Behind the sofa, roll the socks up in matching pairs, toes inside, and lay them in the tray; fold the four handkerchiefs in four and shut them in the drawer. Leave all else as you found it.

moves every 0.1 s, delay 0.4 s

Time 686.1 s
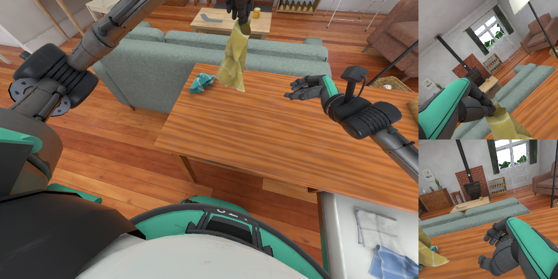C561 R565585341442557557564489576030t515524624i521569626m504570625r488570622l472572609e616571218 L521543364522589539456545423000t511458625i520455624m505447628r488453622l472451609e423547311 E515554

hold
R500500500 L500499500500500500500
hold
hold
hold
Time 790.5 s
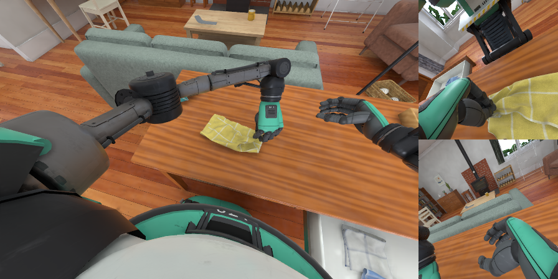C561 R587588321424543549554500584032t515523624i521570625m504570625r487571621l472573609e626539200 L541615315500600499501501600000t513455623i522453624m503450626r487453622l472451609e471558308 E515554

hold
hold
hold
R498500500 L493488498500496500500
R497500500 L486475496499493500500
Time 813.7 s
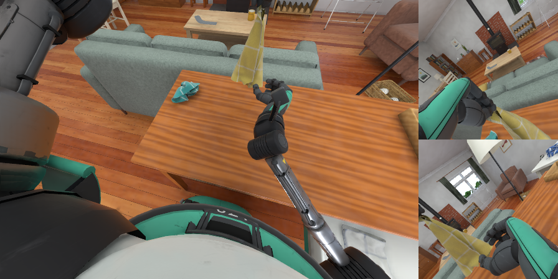C561 R540576337470520593595500530027t515526624i521568625m504568625r487569621l472571609e573602220 L533536363499596529502529404000t513454622i522453625m503451626r487453622l472451609e451515315 E515554

hold
hold
hold
hold
hold
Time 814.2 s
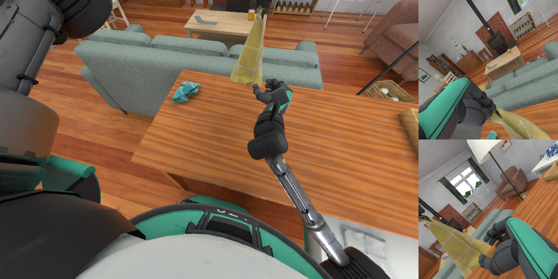C561 R540576337470520593595500530027t515526624i521568625m504568625r487569621l472571609e573602220 L533536363499596529502529404000t513454622i522453625m503451626r487453622l472451609e451515315 E515554

hold
hold
hold
hold
hold
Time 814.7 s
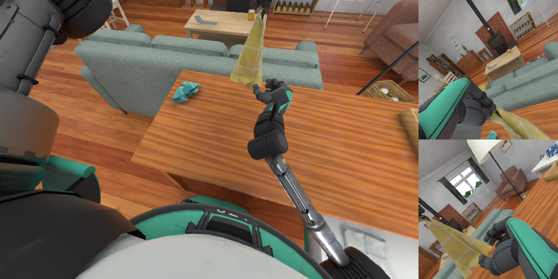C561 R540576337470520593595500530027t515526624i521568625m504568625r487569621l472571609e573602220 L533536363499596529502529404000t513454622i522453625m503451626r487453622l472451609e451515315 E515554

hold
hold
hold
hold
hold
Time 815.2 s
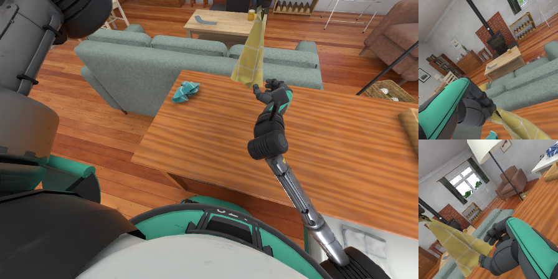C561 R540576337470520593595500530027t515526624i521568625m504568625r487569621l472571609e573602220 L533536363499596529502529404000t513454622i522453625m503451626r487453622l472451609e451515315 E515554

hold
hold
hold
hold
R501497505
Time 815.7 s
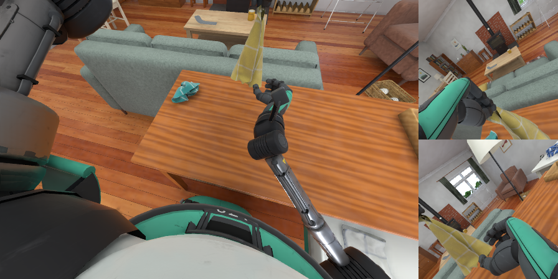C561 R540576337470520593595500530027t515526624i521568625m504568625r487569621l472571609e573602220 L533536363499596529502529404000t513454622i522453625m503451626r487453622l472451609e451515315 E515554

R502495510501501501500
R502494513502501501500
R501495512503500501500
R500495512
R499496511502500500500
R498496511502500500500
R498497511502500501500
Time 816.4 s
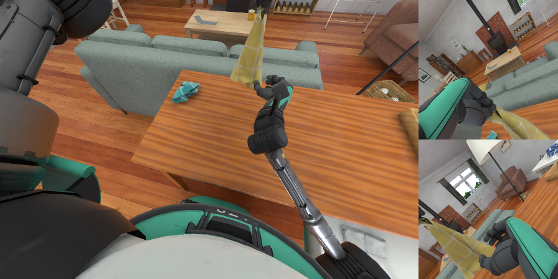C561 R540575340471519594596500529027t515526624i521568625m504568625r487569621l472571609e572602223 L533536363499596529502529404000t513454622i522453625m503451626r487453622l472451609e451515315 E515554

R497497510e497498511
R494497510e497498513
R492497510e497497514
R492498510e498497514
R495499506e500497510
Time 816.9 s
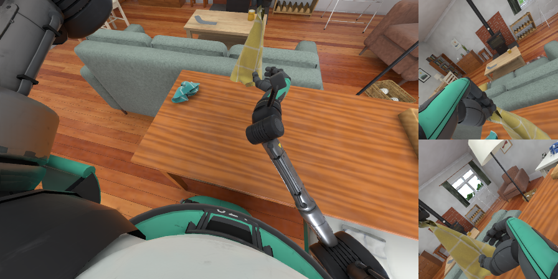C561 R540573347471515594595500530027t515526624i521568625m504568625r487569621l472571609e570602228 L533536363499596529502529404000t513454622i522453625m503451626r487453622l472451609e451515315 E515554

hold
hold
R500499499
R500498499
R501494499502500500500
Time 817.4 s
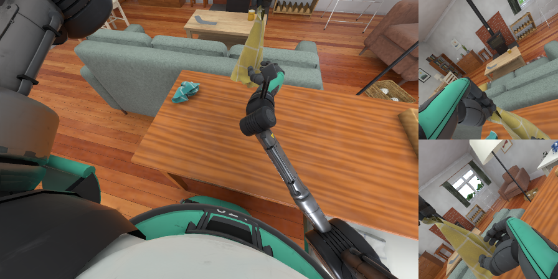C561 R536572352471514595595500530027t515526624i521568625m504568625r487569621l472571609e569600234 L533536363499596529502529404000t513454622i522453625m503451626r487453622l472451609e451515315 E515554

R503490499504500501500
R503487499505500502500
R502486499505500502500
R500486500504500501500e501498505
R498486502e506495511
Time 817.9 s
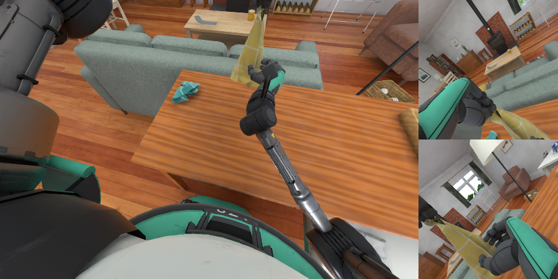C561 R537570351470512595595500530027t515526624i521568625m504568625r487569621l472571609e569600234 L533536363499596529502529404000t513454622i522453625m503451626r487453622l472451609e451515315 E515554

R497485504e509493517
R496486505e504494516
R494489505e497496513
R493492506e494497510
R491498506e493498508
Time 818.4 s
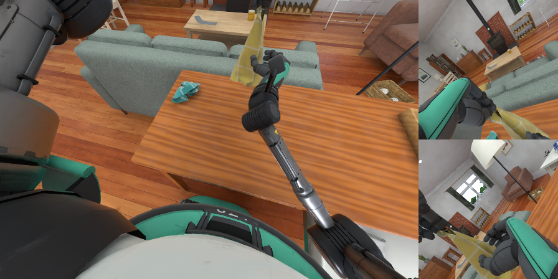C561 R537563352470506595595500530027t515526624i521568625m504568625r487569621l472571609e570600237 L533536363499596529502529404000t513454622i522453625m503451626r487453622l472451609e451515315 E515554

R490504506e493499505
R491508505e494500503
R492510504
R493511503
R495512501
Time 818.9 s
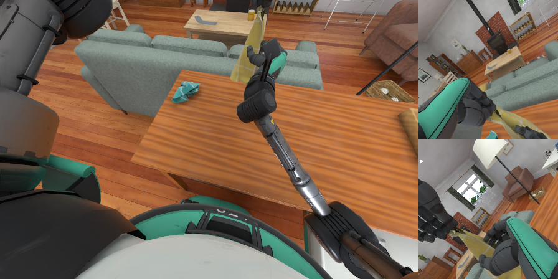C561 R533559355470506595595500530027t515526624i521568625m504568625r487569621l472571609e569597243 L533536363499596529502529404000t513454622i522453625m503451626r487453622l472451609e451515315 E515554

R497514500
R498514500
R499509500
hold
hold
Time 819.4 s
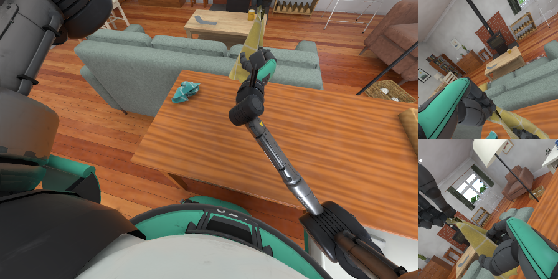C561 R530564357470506595595500530027t515526624i521568625m504568625r487569621l472571609e567598243 L533536363499596529502529404000t513454622i522453625m503451626r487453622l472451609e451515315 E515554

R500499500
hold
hold
hold
hold
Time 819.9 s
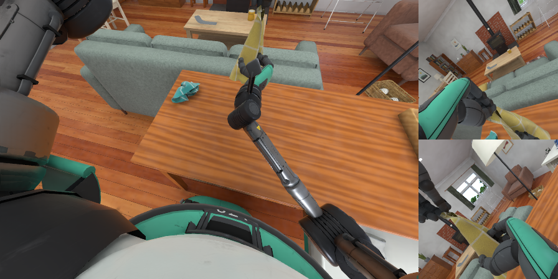C561 R529568357470506595595500530027t515526624i521568625m504568625r487569621l472571609e567598242 L533536363499596529502529404000t513454622i522453625m503451626r487453622l472451609e451515315 E515554

hold
R500506499
R499512499499498500500
R499514498499497500500e508500495
R500514498499497499500
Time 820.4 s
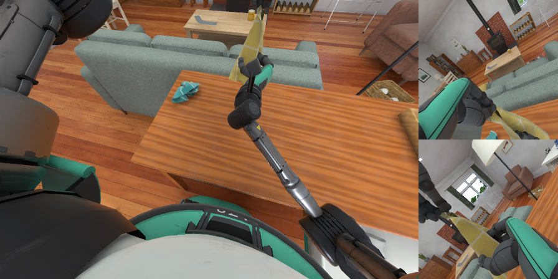C561 R529568357470506595595500530027t515526624i521568625m504568625r487569621l472571609e567598242 L533536363499596529502529404000t513454622i522453625m503451626r487453622l472451609e451515315 E515554

R500514498499497499500
R499515498498497500500
R500514498498497500500
R500514498499497500500
R500514498499497500500
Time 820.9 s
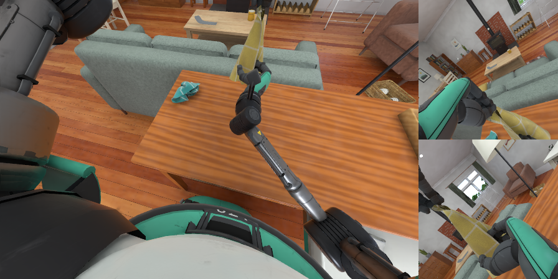C561 R529574356467507594594499534027t515526624i521568625m504568625r487569621l472571609e569599240 L533536363499596529502529404000t513454622i522453625m503451626r487453622l472451609e451515315 E515554

R500514498499497499500
R501514498499496499500e509499496
R500513498e509499496
R500508499500498500500
hold
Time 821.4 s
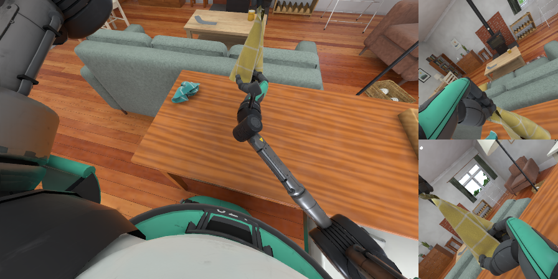C561 R528582355461509592592500539027t515526624i521568625m504568625r487569621l472571609e571599236 L533536363499596529502529404000t513454622i522453625m503451626r487453622l472451609e451515315 E515554

hold
hold
Rt500504500i500495500m500495500r500495500l500495500
hold
Ri500495500m500495500r500495500l500495500
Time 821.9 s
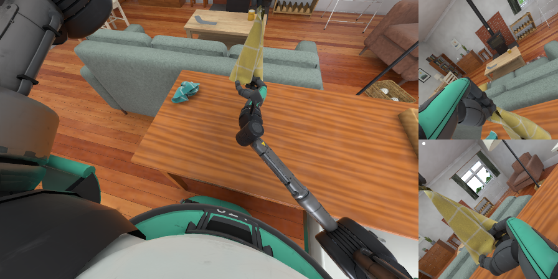C561 R528586355458510590591500542027t515526624i521568625m504568625r487569621l472571609e575599234 L533536363499596529502529404000t513454622i522453625m503451626r487453622l472451609e451515315 E515554

Rt500503500i500495500m500495500r500495500l500495500
Rt500503500i500495500m500495500r500495500l500495500
Rt500503500i500495500m500495500r500495500l500495500
Rt500503500i500495500m500495500r500495500l500495500
Rt500504500i500495500m500495500r500495500l500495500
Ri500495500m500495500r500495500l500495500
